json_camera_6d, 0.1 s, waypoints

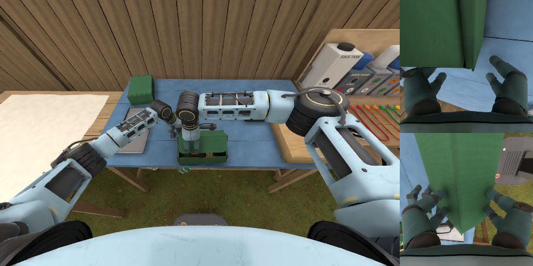R -32 36 572, 0 51 86, 3 86 -51, 68, tips 19 -42 127, 19 42 127, -19 42 128, -19 -42 128. L -95 -21 746, 30 34 89, -95 14 26, 80, tips 19 48 131, 19 -48 130, -19 -48 131, -19 48 131. Base. Head 0 54. Camera 1447, 0 -58 -81
{"right": {"position": [-0.032, 0.036, 0.572], "rotation": [0.999, -0.027, 0.017, 0.032, 0.862, -0.505], "gripper": 0.068, "thumb": [0.019, -0.042, 0.127], "index": [0.019, 0.042, 0.127], "middle": [-0.019, 0.042, 0.128], "ring": [-0.019, -0.042, 0.128]}, "left": {"position": [-0.095, -0.021, 0.746], "rotation": [0.039, 0.929, -0.368, -0.954, 0.144, 0.264], "gripper": 0.080, "thumb": [0.019, 0.048, 0.131], "index": [0.019, -0.048, 0.130], "middle": [-0.019, -0.048, 0.131], "ring": [-0.019, 0.048, 0.131]}, "base": [0.000, 0.000, 0.000], "head": [0.001, 0.948]}

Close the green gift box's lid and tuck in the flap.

{"right": {"position": [-0.030, 0.045, 0.588], "rotation": [0.999, -0.036, 0.019, 0.041, 0.910, -0.413], "gripper": 0.067, "thumb": [0.019, -0.043, 0.128], "index": [0.019, 0.042, 0.127], "middle": [-0.019, 0.040, 0.128], "ring": [-0.019, -0.042, 0.127]}, "left": {"position": [-0.095, -0.021, 0.746], "rotation": [0.036, 0.930, -0.366, -0.955, 0.140, 0.262], "gripper": 0.080, "thumb": [0.019, 0.049, 0.131], "index": [0.019, -0.048, 0.131], "middle": [-0.019, -0.048, 0.131], "ring": [-0.019, 0.048, 0.131]}, "base": [0.000, 0.000, 0.000], "head": [0.017, 0.938]}
